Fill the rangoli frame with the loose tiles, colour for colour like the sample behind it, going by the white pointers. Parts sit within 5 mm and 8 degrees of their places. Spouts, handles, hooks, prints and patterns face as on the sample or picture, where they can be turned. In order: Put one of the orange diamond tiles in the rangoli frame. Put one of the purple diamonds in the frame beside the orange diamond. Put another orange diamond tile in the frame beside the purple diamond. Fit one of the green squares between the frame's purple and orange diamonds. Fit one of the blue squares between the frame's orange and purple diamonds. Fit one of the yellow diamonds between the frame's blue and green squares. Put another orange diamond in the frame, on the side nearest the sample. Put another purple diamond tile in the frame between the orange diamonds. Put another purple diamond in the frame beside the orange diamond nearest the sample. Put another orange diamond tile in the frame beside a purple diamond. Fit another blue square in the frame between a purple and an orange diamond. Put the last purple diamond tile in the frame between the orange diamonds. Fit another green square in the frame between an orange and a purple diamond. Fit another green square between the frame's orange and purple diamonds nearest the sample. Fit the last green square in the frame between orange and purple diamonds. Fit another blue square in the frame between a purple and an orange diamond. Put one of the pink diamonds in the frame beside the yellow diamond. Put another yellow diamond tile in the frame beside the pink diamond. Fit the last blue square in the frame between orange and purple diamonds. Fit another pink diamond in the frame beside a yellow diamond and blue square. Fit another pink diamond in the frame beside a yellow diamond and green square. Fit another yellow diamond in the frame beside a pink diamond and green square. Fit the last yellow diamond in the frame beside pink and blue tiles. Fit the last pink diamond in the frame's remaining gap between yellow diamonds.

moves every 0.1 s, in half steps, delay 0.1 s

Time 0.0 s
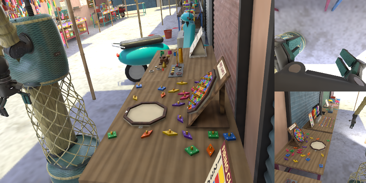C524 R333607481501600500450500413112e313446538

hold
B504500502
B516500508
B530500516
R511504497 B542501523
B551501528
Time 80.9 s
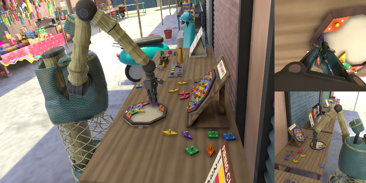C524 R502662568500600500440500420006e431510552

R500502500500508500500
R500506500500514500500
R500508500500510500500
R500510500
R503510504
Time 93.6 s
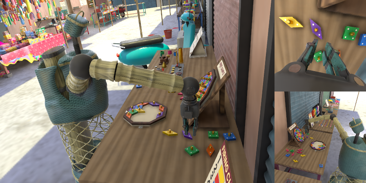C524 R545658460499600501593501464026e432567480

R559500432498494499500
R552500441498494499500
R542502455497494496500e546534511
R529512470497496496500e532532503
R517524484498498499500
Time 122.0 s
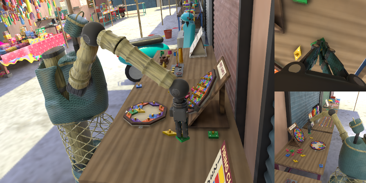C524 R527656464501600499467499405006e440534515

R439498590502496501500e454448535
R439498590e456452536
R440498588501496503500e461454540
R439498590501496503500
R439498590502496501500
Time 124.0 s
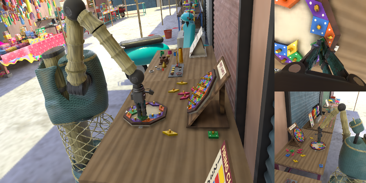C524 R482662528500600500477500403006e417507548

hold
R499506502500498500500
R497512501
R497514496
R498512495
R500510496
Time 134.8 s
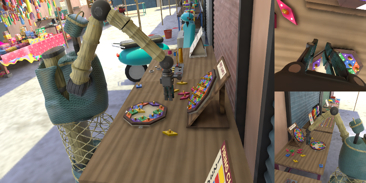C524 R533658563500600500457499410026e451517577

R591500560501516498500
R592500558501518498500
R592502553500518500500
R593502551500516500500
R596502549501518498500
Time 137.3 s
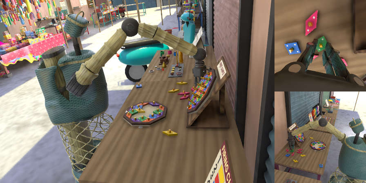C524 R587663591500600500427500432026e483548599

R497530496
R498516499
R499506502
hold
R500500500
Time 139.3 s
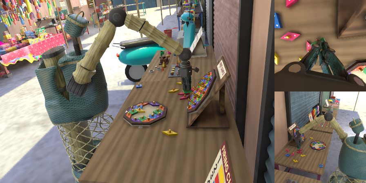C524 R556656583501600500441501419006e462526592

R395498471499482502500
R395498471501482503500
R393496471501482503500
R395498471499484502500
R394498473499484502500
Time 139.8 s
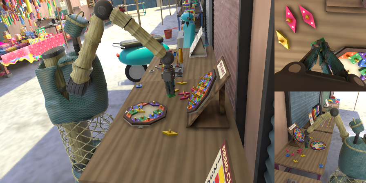C524 R527656575501600500456501410006e445513583

R394498473499482502500
R395498471499482502500
R398498471499484502500
R409500474499484502500
R424504480499484502500e453484468
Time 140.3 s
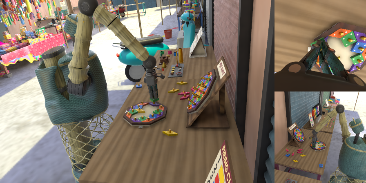C524 R499657568501600500471500404006e426505575

R447514485499488502500
R471522491499494502500
R488524496
R498518499500498500500
R498510499
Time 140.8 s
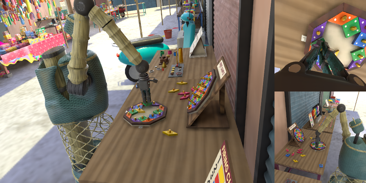C524 R491662566500600500477500403006e426505571

R498504499500500500500
hold
R501500503
hold
hold
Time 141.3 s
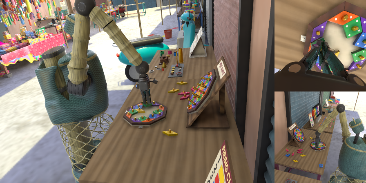C524 R491662566500600500477500403006e426505571

R500504500
R503510499
R503514504
R501514507
R499510506
R498508504500500500510
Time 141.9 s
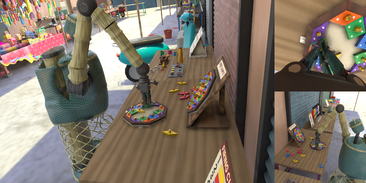C524 R492665567500600500477500403006e429506572

R500506504502500501509
hold
hold
R498496499
R500478500
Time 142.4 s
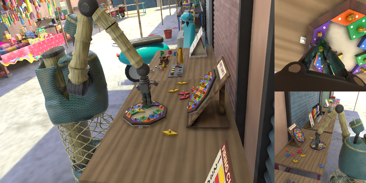C524 R492666567500600500477500403015e430507571

R504462502500502500511
R515460510500506500500
R535470519500512500500
R562484528500518500500
R575496538500520500500
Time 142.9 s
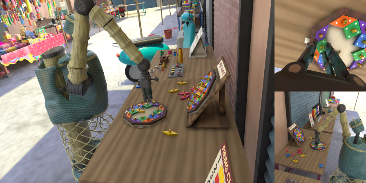C524 R497658570500600500471500404026e428505576

R586502543500522500500
R594502545500522500500
R595500546500522500500
R595502546501522498500
R597502547499522497500
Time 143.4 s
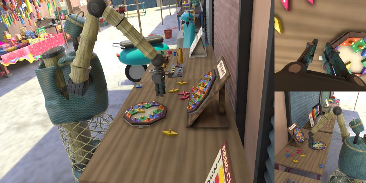C524 R522658581499600500451499413026e444513589

R597502547501522498500
R595502548501522498500
R594500545501524498500
R595500546501524498500
R595502546500522500500
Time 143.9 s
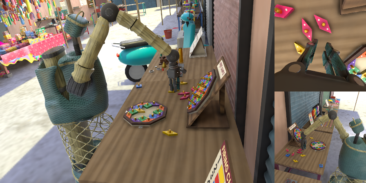C524 R548658594499600500433500425026e459525602

R595502546498522499500
R595502546499522497500e551552518
R595500543501522498500e555554500
R594502541501522498500e555558502
R593502543501522498500e555560495
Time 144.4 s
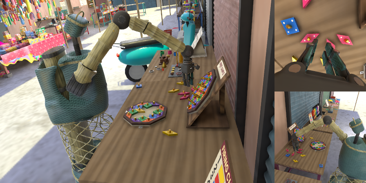C524 R575658606499600500419499441026e475541608

R587500542499522497500e551562498
R575500533499522497500
R559502529501520498500
R540510519501516498500e527536496
R523518508501510498500e521524482
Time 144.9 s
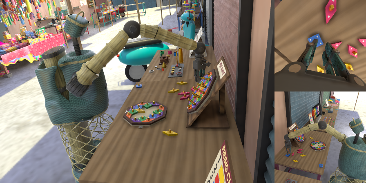C524 R595658616499600500409499458026e486556609

R511516501e513512484
R504510502501502498500e504504493
Re501500498
hold
R498500499
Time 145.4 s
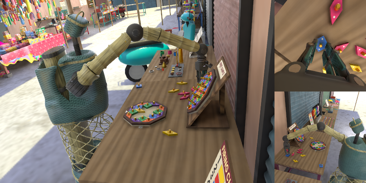C524 R597661617500600500408500462026e488558607

hold
R500502500
R501514498499498502500
R499528497
R498528499500498500500
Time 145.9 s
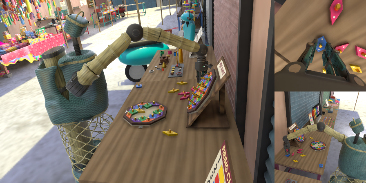C524 R597663617499600500408500461026e489559607

R498518499
R500506500
hold
R500500500498500499474
hold
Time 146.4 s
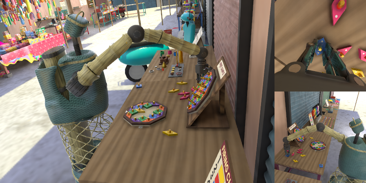C524 R597667616500600500408500460026e489560607

hold
hold
R500496500
R499480502
R496462498
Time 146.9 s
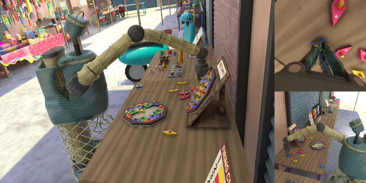C524 R597667616500600499408500460006e489559608

R483450489
R466452479502498501500
R445466466502496501500
R430484454500496500500
R415494446499496502500
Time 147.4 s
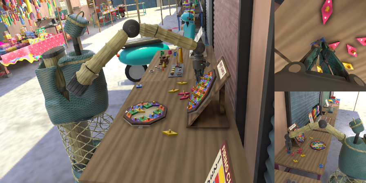C524 R588656611500600500409500459006e479545604

R410498443499496502500
R408498442499496502500
R407498441499496502500
R407498441499496502500
R409496440499496502500e447450458
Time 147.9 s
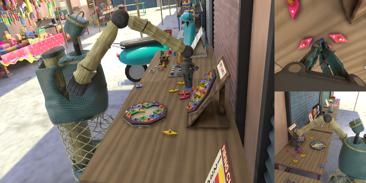C524 R563656595501600500411501455006e464528595

R408498440499496502500
R408498440499496502500
R408498440499496502500
R409496440499496502500
R409498440499496502500
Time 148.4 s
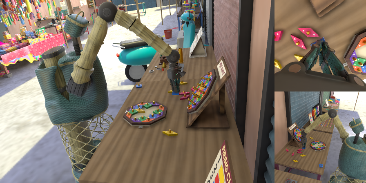C524 R537656579501600500413500451006e449516584

R409498440499496502500
R408496442499496502500
R411496441499496502500
R419500448499496502500e448478461
R434504458e461484468
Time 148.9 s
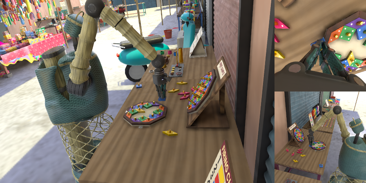C524 R512656563500600500415500448006e434508573

R454514471499498502500
R474522481
R489524492
R499518497
R500510500
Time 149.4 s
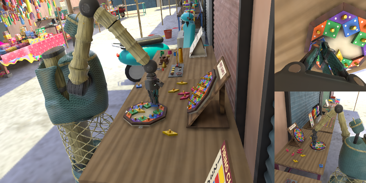C524 R503661557499600500415500447006e433508569

R499504502
hold
hold
hold
R502506501
R503512499
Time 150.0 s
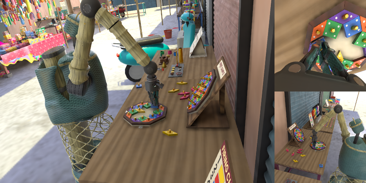C524 R503662557500600500415500447006e434509569

R504516500
R504514502
R503510504499500497500
R502508501499500497510
R501504503500500500509
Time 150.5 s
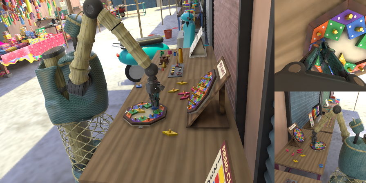C524 R504666557500600499415500447006e437510570

hold
R500500500
R500496500
R500480500
R504462502500500500511
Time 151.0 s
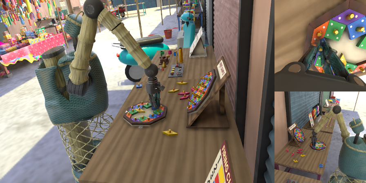C524 R504665558500600500415500447015e436510570

R515460510
R534470521
R559486529
R577496539500502500500
R588500542
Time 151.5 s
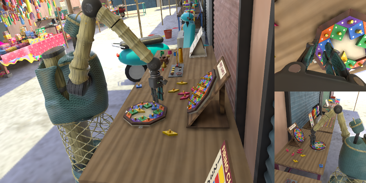C524 R514658562500600499415500447026e439510575

R595502546
R599502544e560534518
R600502542501502498500
R600500537
R600500537501502498500
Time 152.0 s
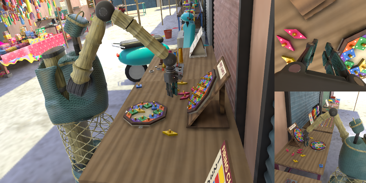C524 R541658574500600499414499449026e456520582

R602502534
R603502532
R604502530501502498500
R603500528
R605500524
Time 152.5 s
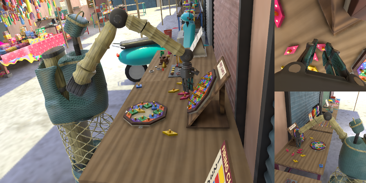C524 R569658583500600500413499450026e473535588

R603502523501502498500
R601502519
R595502517
R584500513
R568502509499502497500
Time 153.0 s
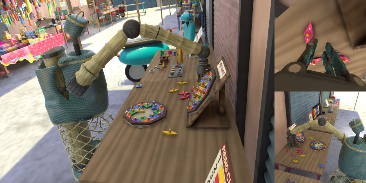C524 R596658588499600500413499451026e489555590

R545510506
R525518504
R509516500
R503510499
hold
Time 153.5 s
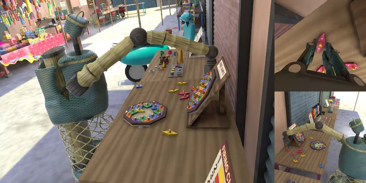C524 R605661589500600500412500452026e493563591

hold
hold
R500516500
R500530500502498501500
R500530500
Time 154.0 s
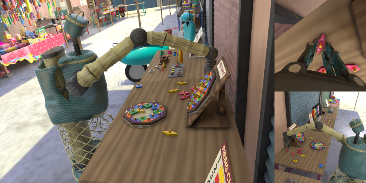C524 R605664589500600500413500451026e494564590

R498518499500500500500
R497506501
hold
hold
R500500500500500500474
hold
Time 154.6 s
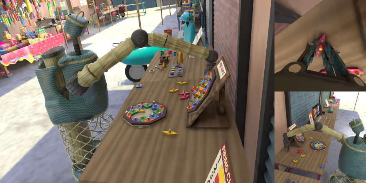C524 R605667589500600500413500451026e495565590

hold
hold
R500488500
R500470500
R490454502
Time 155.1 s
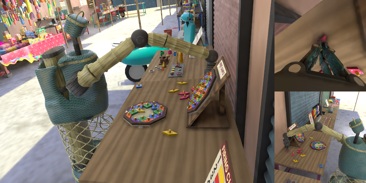C524 R605665589500600500413500451006e494564590

R472450501500502500500
R450460501500506500500e460436499
R429478501500508500500e453428500
R411492500499506502500
R402496500499506502500
